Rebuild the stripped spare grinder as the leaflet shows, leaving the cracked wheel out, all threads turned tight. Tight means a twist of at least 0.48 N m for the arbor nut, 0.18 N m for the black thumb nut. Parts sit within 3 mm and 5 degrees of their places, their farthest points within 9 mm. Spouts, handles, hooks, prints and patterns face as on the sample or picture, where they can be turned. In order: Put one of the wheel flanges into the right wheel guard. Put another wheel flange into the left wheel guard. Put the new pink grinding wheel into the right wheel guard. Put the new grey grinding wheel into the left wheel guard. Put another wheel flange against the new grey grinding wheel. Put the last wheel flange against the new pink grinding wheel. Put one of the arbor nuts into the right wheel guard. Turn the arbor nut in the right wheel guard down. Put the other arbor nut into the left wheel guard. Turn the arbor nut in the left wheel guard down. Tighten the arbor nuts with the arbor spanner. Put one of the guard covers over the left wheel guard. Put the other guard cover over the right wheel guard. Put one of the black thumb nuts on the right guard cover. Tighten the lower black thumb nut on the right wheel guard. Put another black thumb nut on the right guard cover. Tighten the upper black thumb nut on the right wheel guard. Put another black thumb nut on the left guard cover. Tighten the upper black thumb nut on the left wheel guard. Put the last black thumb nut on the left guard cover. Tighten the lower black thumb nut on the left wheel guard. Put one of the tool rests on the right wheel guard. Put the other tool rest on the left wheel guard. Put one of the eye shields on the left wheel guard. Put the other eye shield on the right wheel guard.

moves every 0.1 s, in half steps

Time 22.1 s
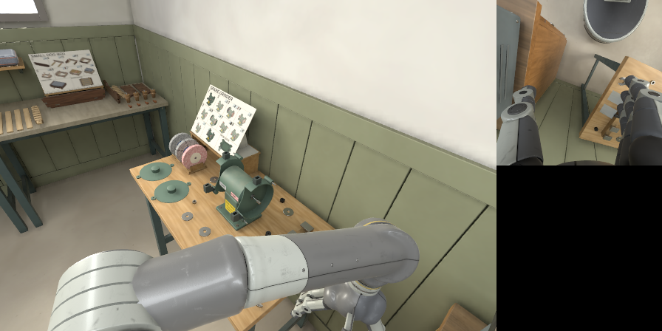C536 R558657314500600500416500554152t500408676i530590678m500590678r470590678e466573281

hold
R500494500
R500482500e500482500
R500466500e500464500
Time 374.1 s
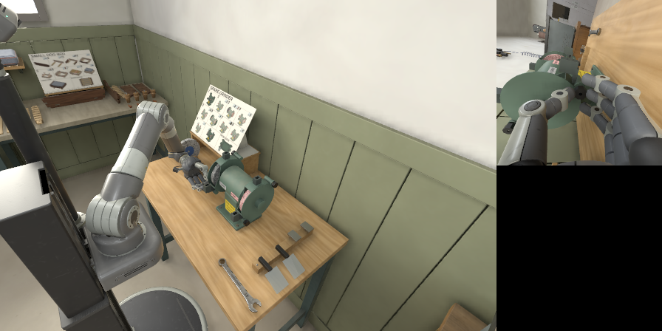C536 R462695480567514427476597497019t500480676i530513676m500522679r470512676e416607471

Rt500505498m500491497r500502500
R502500497i500502501r500502501
R505500493
R506500495500502493500t500506497i500500501m500489496r500500501
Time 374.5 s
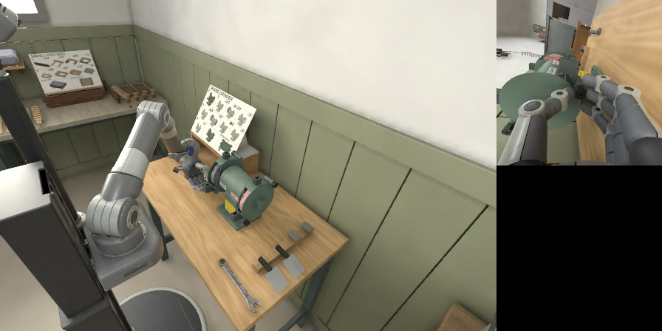C536 R463695479567513427477597497019t500481676i530514677m500523679r470514677e416607470

R505500496503502485500t500506498i500499500m500488496r500499500
R503504495506502477500t500506498m500487496
R503506495510502472500t500507498m500486496r500498499
R503506495524504463500i500499499m500487496e500518507
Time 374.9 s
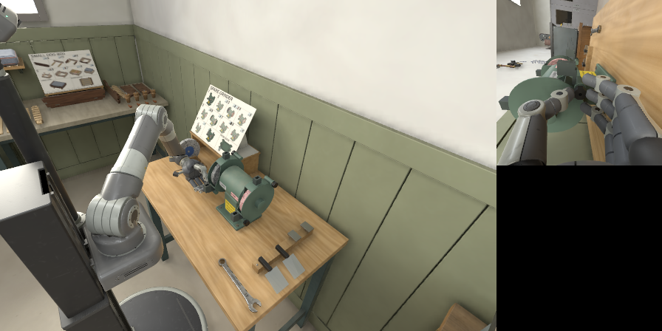C536 R462696479567506426495600504019t500480676i530514677m500522678r470513677e414611472

R503504495538504453500
R503502495543504452500t500509497
R503502495543504452500e516500499
R505502496542504454500t500510497
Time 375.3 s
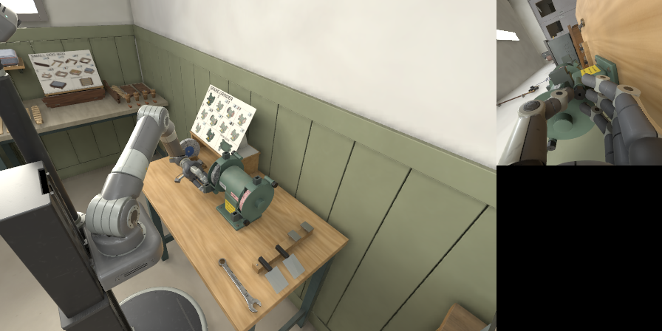C536 R462696479567505426531589534018t500479676i530513676m500521678r470512677e415612473

R505502496540504457500
R505500496524502473500
hold
hold
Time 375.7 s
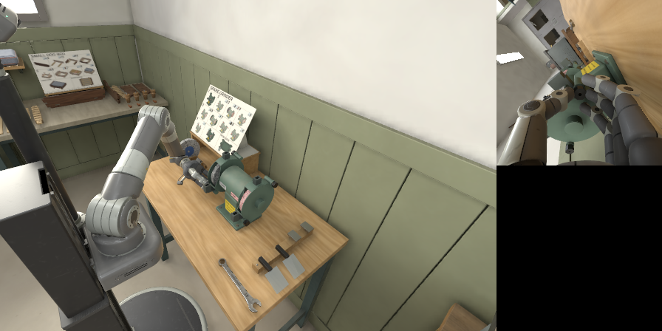C536 R462696479567505426545577546018t500480676i530513676m500522678r470512677e416612473

R503506500502500501500t500507498m500491497
R500514503505502503500t500502499m500497499
R493530495512506511500t500499500i500501500m500501500r500501500
R486542485515510513500t500500499i500503500m500504500r500503500
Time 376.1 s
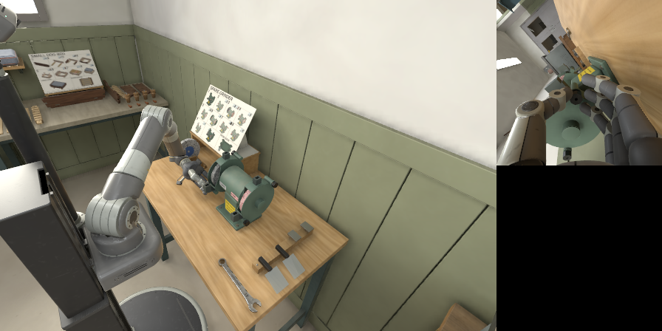C536 R461700478564512424543576549021t500475677i530513676m500520678r470512677e419612472

R479512481502516504500t500500499i500504500m500506501r500504500e518504498
R475472480487518494500t500498499i500506500m500506500r500506500
R496460499484502489500i500506501m500502500r500505500
R523462516488484486500m500499500r500496498
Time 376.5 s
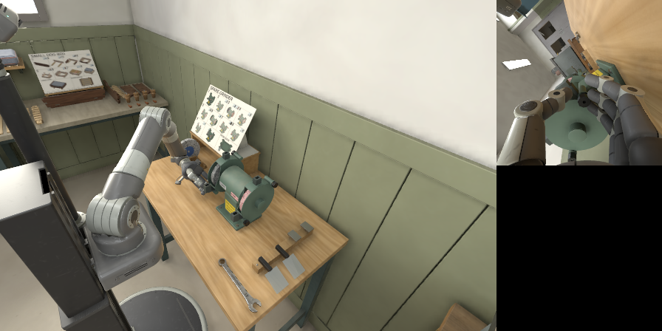C536 R459696477561504421548577541029t500475676i530519677m500528678r470526678e416613473

R536458522487478484500r500493497
R536460525487478484500i500501500r500497499
R530494523498478496500m500491498
R532524520510480510500i500492498m500496499
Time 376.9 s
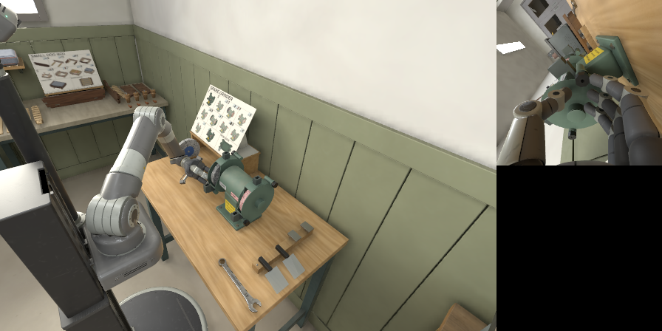C536 R467692483573498432545576546026t500474676i530524678m500524678r470521677e411613473

R506538499514496515500i500492498m500499500e549492493
R474538482514514515500i500499500r500501501
R462538474514522515500i500502501r500502501
R463542469514524515500t500506499
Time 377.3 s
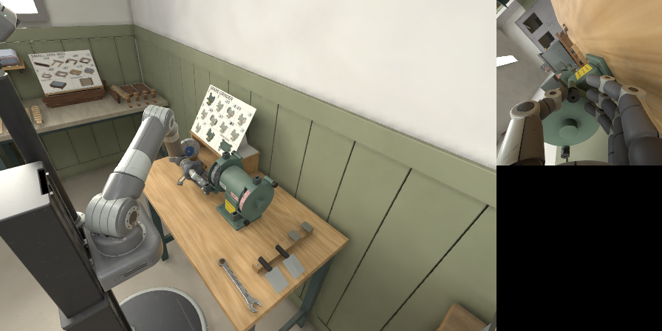C536 R462701479566513426541576550031t500469677i530521677m500524678r470522677e420612472

R470508474502524504500t500509498
R472470478486522492500t500505499
R494460498484502489500t500502500
R523464519488484486500i500501500
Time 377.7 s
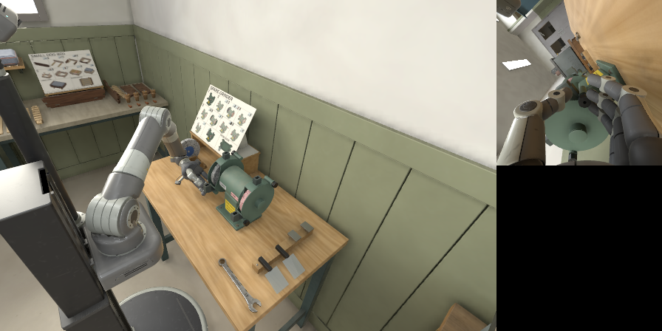C536 R459696477561504421548577541028t500475676i530522678m500526679r470528679e417613473

R536460525487478484500t500499500r500492498
R538458526487476484500m500493498r500497499
R532492525497476498500m500491497r500499500e505492496
R531526519510480510500i500493499m500496499
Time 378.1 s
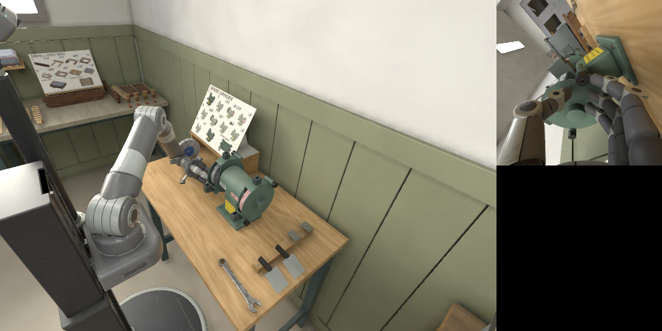C536 R467692483574498432545577546026t500474676i530526678m500523678r470523678e412613473

R506540499514498515500m500499500
R475538480514516515500i500498500r500501501
R462538474514522515500i500501500r500501500
R463540469512524514500t500507498i500501500m500501500
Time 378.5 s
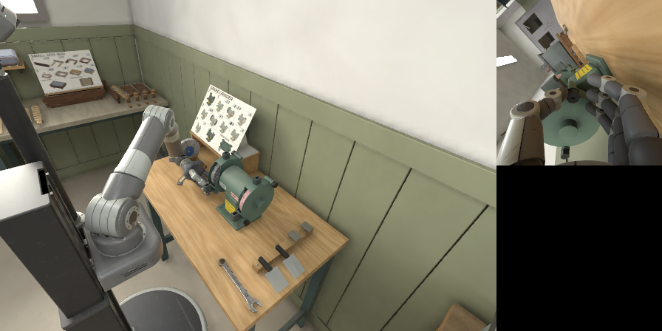C536 R462701479566513426541576550031t500469677i530523678m500523678r470523678e420612472

R470508474500524503500t500509498
R473470479487520494500t500505499
R496460499484502489500t500501500
R525464520488484486500e464504506
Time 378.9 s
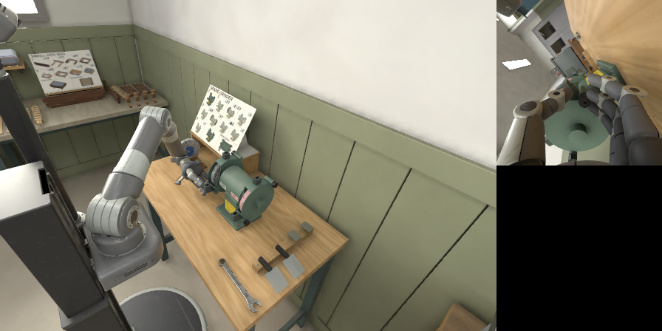C536 R459696477561504421548577541029t500475675i530524678m500527679r470528679e417613473

R534460524487476484500r500492498e465502505
R536458525487476484500m500493499r500497500e466500503
R530492523498478496500m500491498r500499500
R531526522510480510500i500493498m500496499
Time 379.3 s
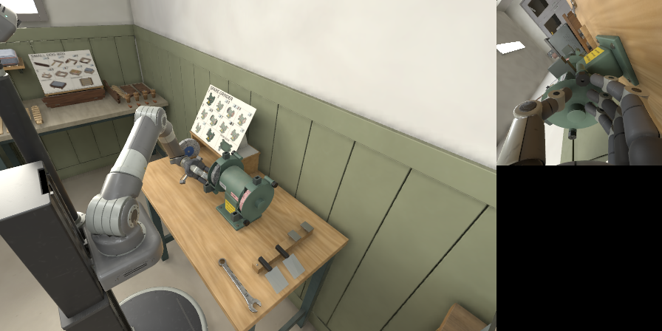C536 R467692483573498432545576546025t500475676i530526678m500523678r470523678e412613473

R506540499514498515500i500495499m500499500
R475538480514516515500i500498500
R462538474514522515500
R461542468514524515500t500506499
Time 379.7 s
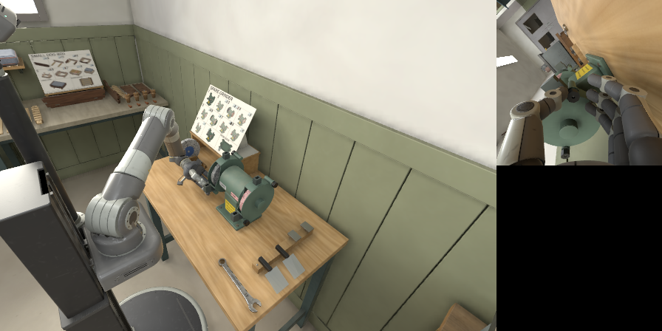C536 R462701479566513426542576550031t500469677i530523678m500523678r470523678e421612472

R470508474501524506500t500509498
R473470479486520492500t500505499
R494460498485502487500t500501500
R523464519488484486500e465500505
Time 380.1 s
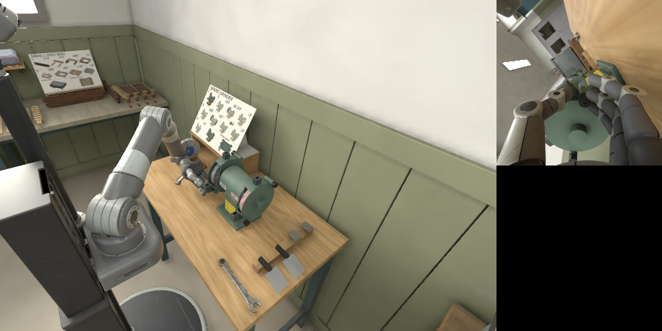C536 R459696477561505421548577541028t500475676i530523678m500527679r470528679e417613473

R536460525486476485500r500492498e465502505
R539458525487476484500r500497499e466500503
R531492522498478496500m500491498r500499500e501496498
R531526519510480510500m500496499
